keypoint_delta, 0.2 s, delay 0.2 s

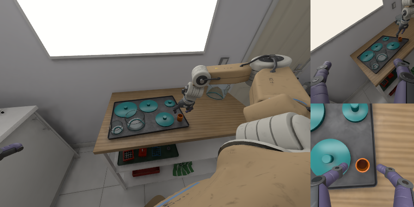R 172 469 499, -4 93 37, 100 0 10, 59, tips 0 -38 146, 0 38 147. L -323 153 120, 26 30 92, 85 38 -37, 126, tips 0 75 146, 0 -74 147. Base. Head -38 39. Camera 1457, 0 63 78, 100 0 0

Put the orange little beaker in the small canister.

R501536500515500500483500498t500509500i500492500 L500500501
